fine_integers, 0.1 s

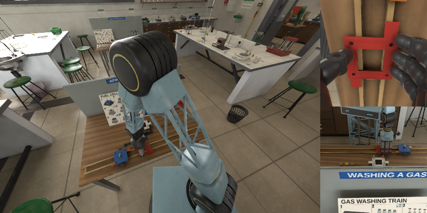R 358 338 817, 0 0 -100, 95 30 0, 63, tips 0 -45 176, 30 41 178, 0 41 178, -30 42 178. Camera 20 201 1644, 69 -2 -73, -3 -100 0
35780,33827,81665,-18503,-25354,-57,6334,0,-4528,17599,3034,4114,17840,0,4135,17832,-3034,4163,17819

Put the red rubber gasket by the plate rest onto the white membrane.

35767,33781,81550,-18496,-25337,-22,4846,0,-3209,17396,3034,3643,17718,0,3630,17733,-3034,3691,17697
